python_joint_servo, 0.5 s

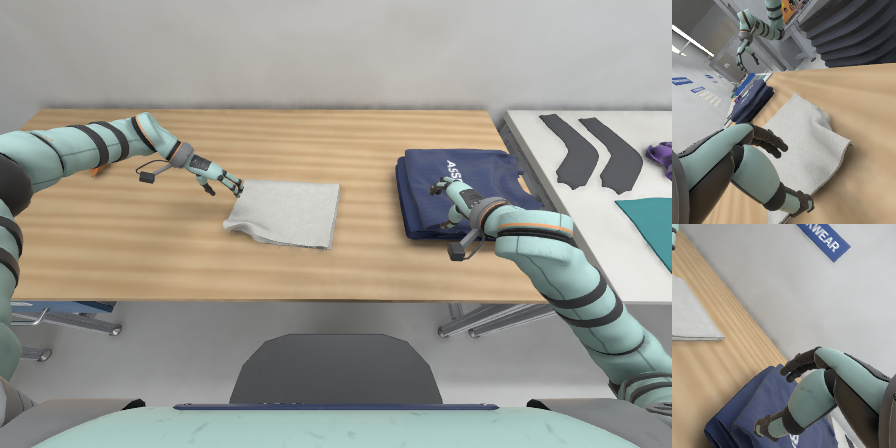R joints 10 45 -14 143 45 -90 64, 412 -216 978, 33 6 -94, 93 17 34, 60, tips 12 3 105, 18 75 105, 3 75 105. L joints 76 57 -98 55 -48 79 50, 532 297 882, -1 -9 -100, 9 99 -9, 60, tips 13 -3 105, 18 -75 105, 3 -76 105. Torso joints 280. Base. Head 0 53. Camera 111 0 1394, 53 0 -85, 0 -100 0
right.servo_j([0.169, 0.789, -0.238, 2.501, 0.788, -1.573, 1.117])
right.gripper.move(0.060)
right.move_thumb(0.012, 0.003, 0.105)
right.move_index(0.018, 0.075, 0.105)
right.move_middle(0.003, 0.075, 0.105)
left.servo_j([1.329, 1.003, -1.708, 0.959, -0.832, 1.378, 0.875])
left.gripper.move(0.060)
left.move_thumb(0.013, -0.003, 0.105)
left.move_index(0.018, -0.075, 0.105)
left.move_middle(0.003, -0.076, 0.105)
torso.move(0.280)
base.move(0.000, 0.000, 0.000)
head.move(0.000, 0.920)

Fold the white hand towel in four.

right.servo_j([0.167, 0.788, -0.239, 2.501, 0.786, -1.571, 1.117])
right.move_middle(0.004, 0.075, 0.105)
left.servo_j([1.250, 0.843, -1.687, 0.758, -0.818, 1.403, 0.789])
left.gripper.move(0.059)
left.move_thumb(0.013, -0.003, 0.104)
left.move_middle(0.003, -0.075, 0.105)
